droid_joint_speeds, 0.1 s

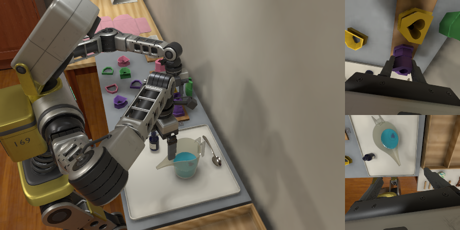R joints -4 123 27 127 -51 86 -135, 295 -276 1122, 0 0 -100, 0 -100 0, 110. L joints 83 21 -81 75 89 -87 -48, 514 55 947, -3 -17 -99, 98 -20 1, 41. Torso joints 415. Base. Camera 45 -815 1806, 33 63 -70, 89 -46 1

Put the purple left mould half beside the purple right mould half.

[0.00, 0.00, 0.00, 0.00, 0.00, 0.00, 0.00, 0.00, -0.06, -0.01, -0.02, -0.02, -0.04, 0.06, -0.01, 0.71, 0.000, 0.000, 0.000, 0.00]
